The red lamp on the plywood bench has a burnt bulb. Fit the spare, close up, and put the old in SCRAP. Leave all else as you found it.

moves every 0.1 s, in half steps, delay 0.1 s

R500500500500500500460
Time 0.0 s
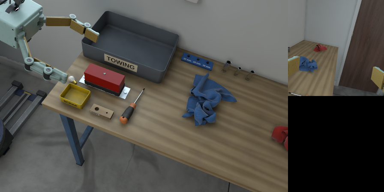C553 R476618369591526468469494405176e377479395

R502502499504506503460
R504506498507516505460
R505512497512528510460
R507516496517536516460
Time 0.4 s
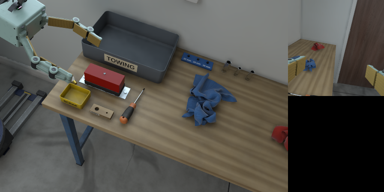C553 R477618369588529463462496407146e376479397

R507518496522542518460
R508518498524544517460
R509520500525544514460
R509520500526542512500
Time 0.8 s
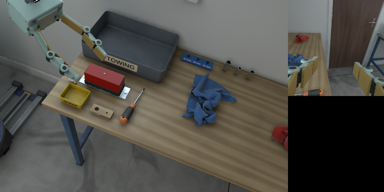C553 R479622368571544445437504422088e372476406

R506518499528542511500
R508520498529542508500
R508520498530542507500
R510522497531544504500
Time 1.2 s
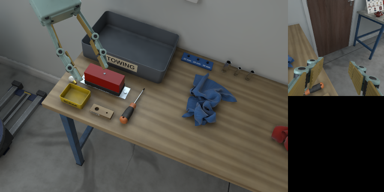C553 R480626367552558437419512443070e373477409

R511522495534548501500
R512524496537552497500
R512526496538556496500
R513532495540564491500
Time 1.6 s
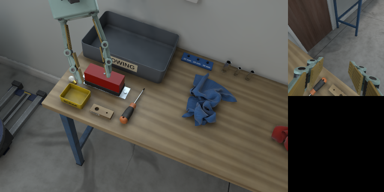C553 R482630367530573439405520478070e378481407

R515534495544574485500
R517538494544580480500
R517536494542582477500
R517538494537584475500
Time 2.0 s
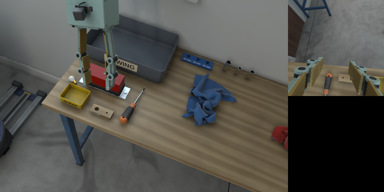C553 R486638366507590456414528543070e387488399

R517536494534586474500
R519538493529588477500
R519538493525590478500
R520540495523590484500
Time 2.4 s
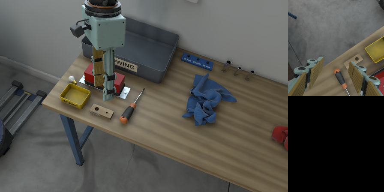C553 R491645365501597475463524590070e393494390

R517538494521590487500
R519538493521592494500
R517538494523592497500
R519538493527590504500
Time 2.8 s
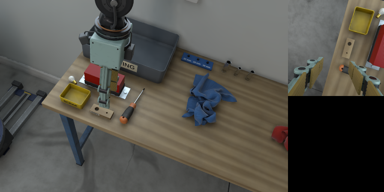C553 R494652364497599488522513597070e400502382

R517538494531588509500
R520538495537586511500
R520538495544584511500
R520536495551580512500
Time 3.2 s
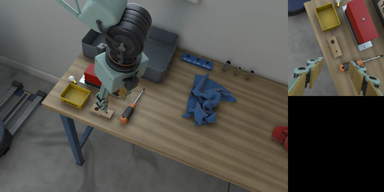C553 R498660363491599512576499565070e408514369

R519538493559578511500
R515536495564572508500
R515532495567566504500
R518532495567558500500
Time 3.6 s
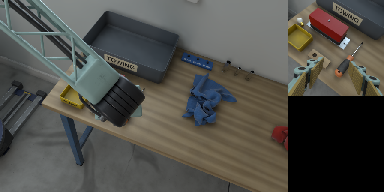C553 R503668362502583555600494506070e411527349

R518530495567554495500
R515526495564548490500
R511524495558540486500
R508518494545530486500
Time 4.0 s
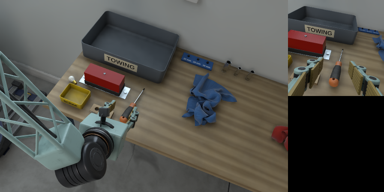C553 R507674362529552580595498467070e411540329

R504514498529518492500
R500506500517510494500
hold
R498502501
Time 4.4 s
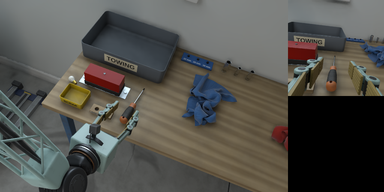C553 R508676361542534584590500456070e412550322

hold
hold
R506526517513500494473
R514552531527500487500
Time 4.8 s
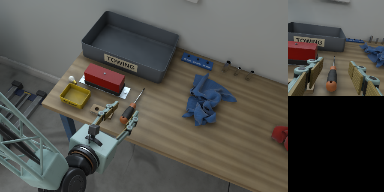C553 R508676361542533584590500456070e412551321

R517572538533500486500
R511564530530500485500
R508558521521502489500
R504552509
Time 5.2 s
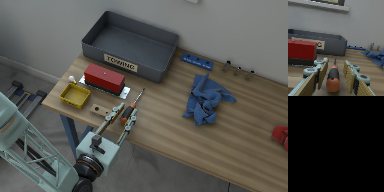C553 R511687368543515589590500457043e419575320

R500534504
R500518500
hold
hold
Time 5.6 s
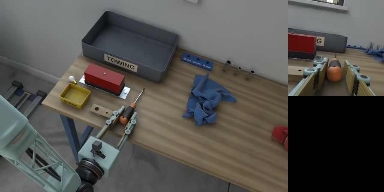C553 R511695369544509590590500456043e421586320

hold
R500500500500500500460
R500500500500500500460
R500500500500500500460
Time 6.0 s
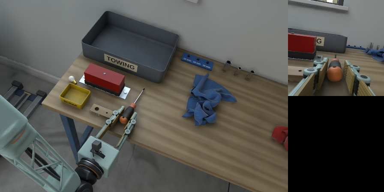C553 R511695369544509589590500456043e421586320

R500500500500500500460
R500500500500500500490
R500500500500500500490
R500494500500500500490
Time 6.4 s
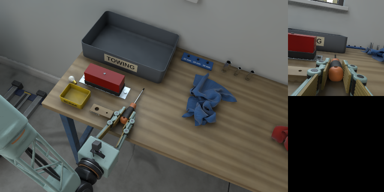C553 R511695369544509589590500456032e421586320

R500482500
R504458498499496503500
R515424495494490510500
R525396492489484519500
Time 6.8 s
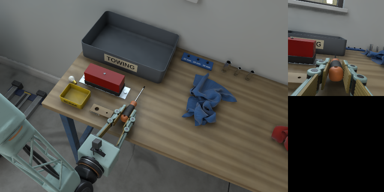C553 R512690369543510590590502457031e420582320

R529382492486478525500
R529382495483478529500
R523388502479478533500
R515396512472480539500
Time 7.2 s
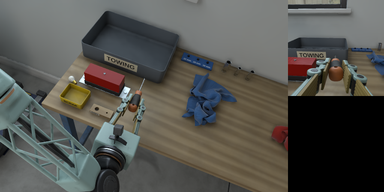C553 R518666367525527593594515470031e418564324

R508404521463480543500
R500410531455482543500
R487416549444484540500
R476424564438488533500
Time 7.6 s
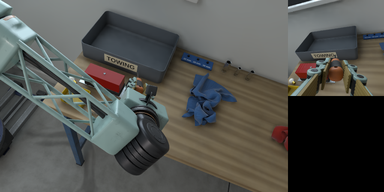C553 R519646371500557582590536475031e418550337

R465436569438492524500
R460448567442496518500
R450458565447496511500
R446466565452498502500
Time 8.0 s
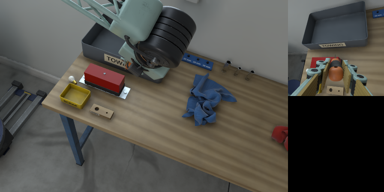C553 R511633385486584552585537462031e415527360

R440472564454498498500
R435476562455498496500
R431484559458500492500
R428488557461500488500
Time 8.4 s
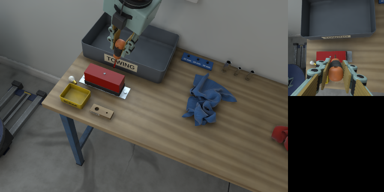C553 R499628397489597523586521453031e401504382

R430502549466500486500
R438518540473498487500
R459534525485498492500
R482534509
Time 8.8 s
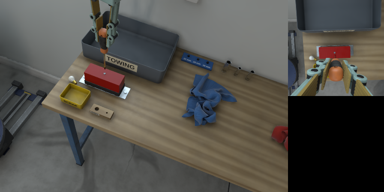C553 R487629405500600502587501450031e385486398

R499528498
R501516497
hold
hold
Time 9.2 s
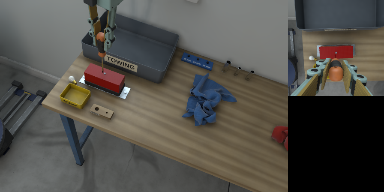C553 R485634406500600500587500450031e385487399

R505504506500498500500
R511508508500496500500
R510512506
R504510503
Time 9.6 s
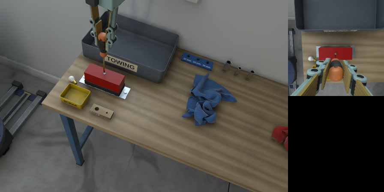C553 R487635408500600500588500452031e386488400

R500510500
R500512500502494499500
R500508500500464500500
R501504502500434500500
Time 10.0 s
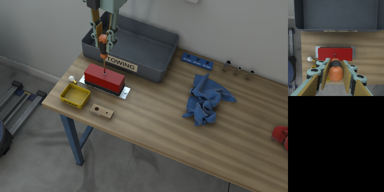C553 R487637408500600500590500456032e388489400

R499504503500418500500
R499504503500414500500
R499504503500412500500
R499504503500412500500
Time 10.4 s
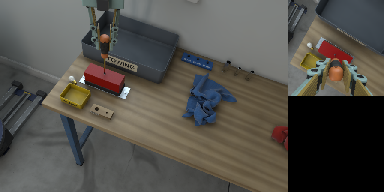C553 R487637408500600500600500505031e388489400

R499504503500414500500
R497504504500414500500
R497504504500414500500
R496504502500414500500
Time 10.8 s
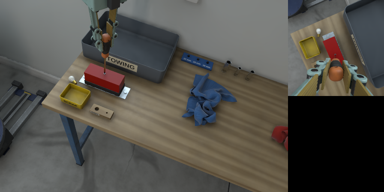C553 R487637409500600500573500569031e388489401

R498504501500414500500
R498504501500416500500
R498504501500416500500
R498504501500416500500
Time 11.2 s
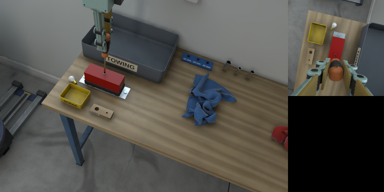C553 R486637409500600500527500596031e387488401

R497504499500416500500
R497504499500416500500
R497504499500416500500
R497504499500416500500
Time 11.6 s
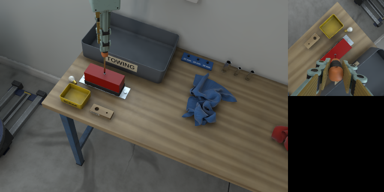C553 R485637409500600500467500594031e387488401

R497504499500418500500
R499504498500418500500
R499504498500416500500
R499504498500416500500
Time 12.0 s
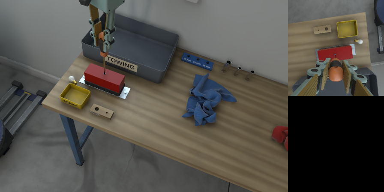C553 R485637408500600500415500553031e386488400

R499504498500416500500
R499504498500416500500
R501504497500416500500
R501504497500416500500
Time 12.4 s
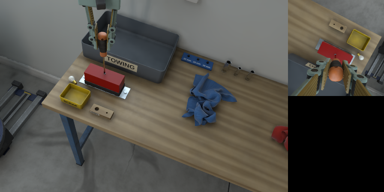C553 R485637408500600500400500495031e386488400

R502504499500416500500
R502504499500416500500
R502504499500418500500
R502504499500418500500
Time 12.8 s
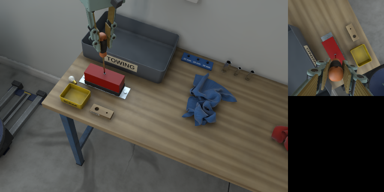C553 R485637407500600500416500445031e387488400

R502504499500426500500
R500504500500456500500
hold
R500504500500498500500
